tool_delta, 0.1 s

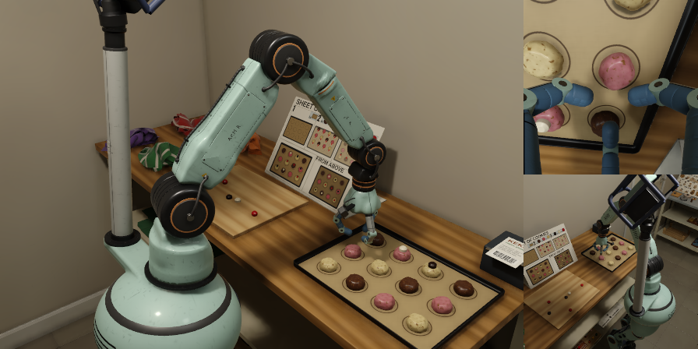R 247 738 1106, -1 100 0, -29 0 96, 38, tips 0 -27 132, 24 13 132, -24 13 132. Base. Camera 797, -1 44 90, 100 2 0

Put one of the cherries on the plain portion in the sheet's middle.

R535542500499501500501t500500500i501500500m500500500 B500500500
